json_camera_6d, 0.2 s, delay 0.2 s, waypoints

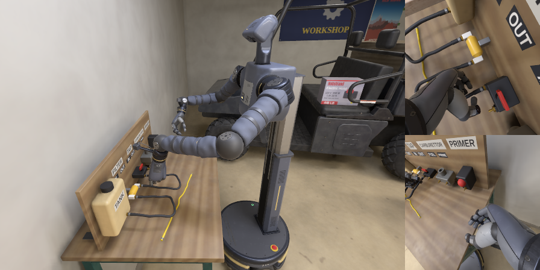R -138 -23 1305, 47 84 -27, -87 49 0, 21, tips 15 29 124, 21 65 125, 4 65 125, -12 65 122, -27 68 110. L -245 202 954, -29 38 88, 1 -91 40, 11, tips 18 -28 106, 17 -66 108, 7 -43 75, -10 -41 65, -21 -39 59. Base. Camera 655, -2 -90 -44
{"right": {"position": [-0.138, -0.023, 1.305], "rotation": [-0.137, -0.238, -0.962, -0.871, 0.491, 0.003], "gripper": 0.021, "thumb": [0.015, 0.029, 0.124], "index": [0.021, 0.065, 0.125], "middle": [0.004, 0.065, 0.125], "ring": [-0.012, 0.065, 0.122], "little": [-0.027, 0.068, 0.110]}, "left": {"position": [-0.245, 0.202, 0.954], "rotation": [-0.956, -0.127, -0.265, 0.010, -0.915, 0.404], "gripper": 0.011, "thumb": [0.018, -0.028, 0.106], "index": [0.017, -0.066, 0.108], "middle": [0.007, -0.043, 0.075], "ring": [-0.010, -0.041, 0.065], "little": [-0.021, -0.039, 0.059]}, "base": [0.000, 0.000, 0.000]}

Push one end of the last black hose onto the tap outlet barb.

{"right": {"position": [-0.138, -0.023, 1.305], "rotation": [-0.137, -0.237, -0.962, -0.871, 0.491, 0.003], "gripper": 0.021, "thumb": [0.015, 0.029, 0.125], "index": [0.021, 0.065, 0.126], "middle": [0.004, 0.064, 0.125], "ring": [-0.012, 0.066, 0.122], "little": [-0.027, 0.067, 0.110]}, "left": {"position": [-0.243, 0.200, 0.950], "rotation": [-0.955, -0.132, -0.265, 0.015, -0.915, 0.402], "gripper": 0.011, "thumb": [0.018, -0.028, 0.106], "index": [0.017, -0.065, 0.108], "middle": [0.006, -0.043, 0.075], "ring": [-0.010, -0.040, 0.066], "little": [-0.021, -0.039, 0.059]}, "base": [0.000, 0.000, 0.000]}
